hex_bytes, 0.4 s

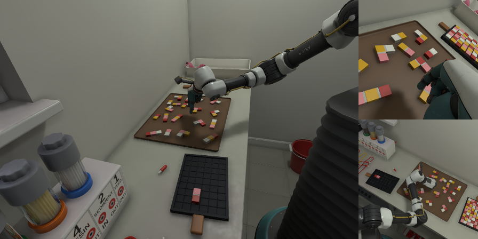R 23 458 834, -18 98 0, -9 -1 100, 38, tips 15 10 125, 15 84 126, 6 44 74, -10 40 66, -21 39 60. Base. Camera 526, -4 53 85, 100 7 0

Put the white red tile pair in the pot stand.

7A2C7E86F766877AF5989800800800800800800800800800800800800800800800800800800
